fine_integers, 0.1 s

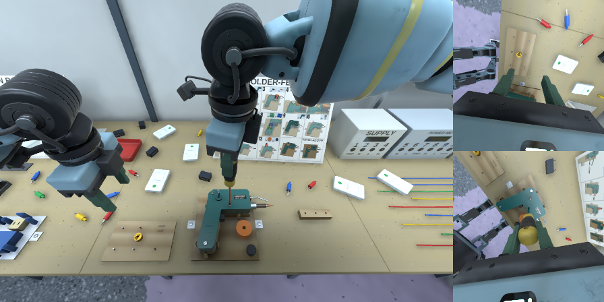R 425 -8 238, 1 1 -100, 96 -28 0, 31. L 397 236 177, 0 0 -100, 100 0 0, 57. Base. Head 0 45. Camera 201 0 497, 71 0 -71, 0 -100 0
42530,-766,23751,-25133,-18758,-227,3088,39672,23609,17686,-22197,-22184,57,5662,0,0,0,-16,7858

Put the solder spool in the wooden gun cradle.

42522,-786,23548,-19660,-24361,-146,35,39687,23601,17683,-22194,-22181,60,5662,-22,20,-1,-12,7836
